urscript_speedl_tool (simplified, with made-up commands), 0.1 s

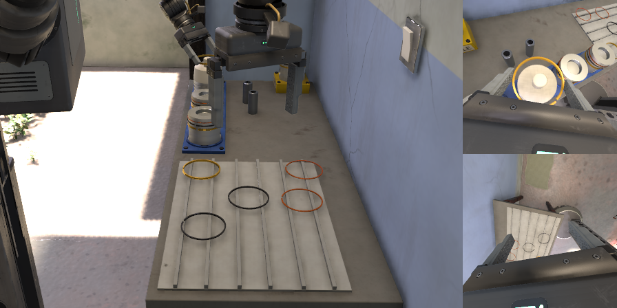R 40 291 672, 0 100 0, -90 0 -43, 110. L -73 528 1674, 57 70 -42, -59 0 -81, 100. Base. Camera 700, 1 47 88, 100 -2 0

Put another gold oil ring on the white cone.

right: speedl(in_tool([0.000, 0.000, 0.000, 0.00, 0.00, 0.00]), a=5)
right: rq_move(0)
left: speedl(in_tool([0.000, 0.000, 0.000, 0.00, 0.00, 0.00]), a=5)
left: rq_move(26)
set_base([0.000, 0.000, 0.00])
